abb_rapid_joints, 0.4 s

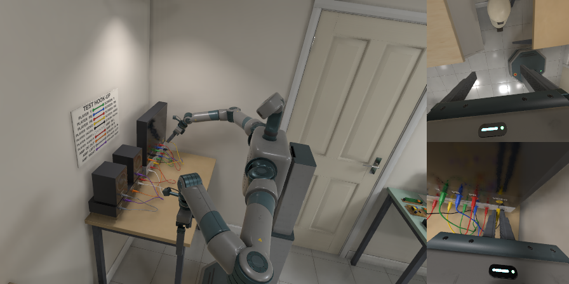R joints 72 68 -86 76 -100 43 11, 720 -614 952, 54 0 -84, 0 -100 0, 11. L joints 80 90 -67 142 -80 98 -127, 333 420 1116, 0 0 -100, 0 -100 0, 128. Torso joints 800. Base. Camera 209 1126 1918, 8 -88 -46, -98 -16 13
T_ROB_R: MoveAbsJ [71.7,68.3,-86.4,75.8,-99.6,42.6,11.1], vmax, fine, tool0;
T_ROB_R: g_MoveTo 10.5;
T_ROB_L: MoveAbsJ [80.3,89.6,-67.2,142.1,-79.6,98.0,-126.7], vmax, fine, tool0;
T_ROB_L: g_MoveTo 128.0;
Set_torso [800.1];
Set_base [0.0,0.0,0.0];

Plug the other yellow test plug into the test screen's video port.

T_ROB_R: MoveAbsJ [71.9,67.1,-86.1,73.8,-98.8,42.9,9.9], vmax, fine, tool0;
T_ROB_R: g_MoveTo 0.0;
